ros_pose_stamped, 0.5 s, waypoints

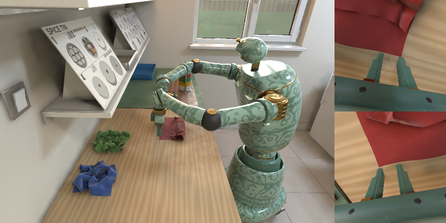R 652 -51 36, 0 1 -100, 6 100 1, 25. L 659 149 34, 2 -1 -100, -1 100 -1, 28. Base. Camera 615 1111 676, 0 -88 -47, -100 -1 2
right_pose: {position: {x: 0.6524, y: -0.0510, z: 0.0363}, orientation: {x: 0.030, y: 1.000, z: 0.004, w: 0.001}}
right_gripper: {position: 0.0254}
left_pose: {position: {x: 0.6592, y: 0.1489, z: 0.0340}, orientation: {x: -0.006, y: 1.000, z: -0.005, w: 0.009}}
left_gripper: {position: 0.0280}
base: {forward: 0.0000, left: 0.0000, turn_left: 0.000}

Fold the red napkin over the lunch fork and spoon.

right_pose: {position: {x: 0.6496, y: -0.0512, z: 0.0213}, orientation: {x: 0.025, y: 1.000, z: 0.004, w: 0.000}}
left_pose: {position: {x: 0.6600, y: 0.1499, z: 0.0166}, orientation: {x: -0.002, y: 1.000, z: -0.007, w: 0.000}}
base: {forward: 0.0000, left: 0.0001, turn_left: 0.000}
